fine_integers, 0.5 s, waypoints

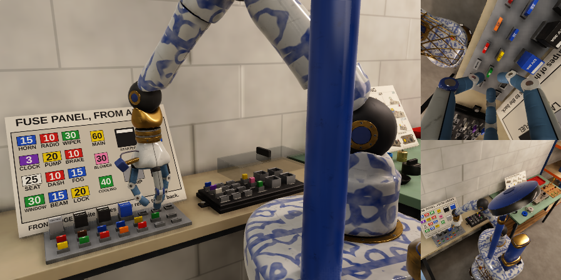R 356 324 63, 0 -1 -100, 98 19 0, 26, tips 0 -21 146, 18 11 147, -18 11 147. Base. Camera -384 394 376, 94 -27 -22, -29 -96 -3
35648,32362,6339,19877,24199,-122,2600,0,-2114,14649,1806,1061,14672,-1797,1070,14659,0,0,0

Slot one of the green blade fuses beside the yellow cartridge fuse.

35628,32434,5697,19897,24223,-36,2592,0,-2170,14675,1799,1046,14676,-1814,1068,14656,9,14,-1
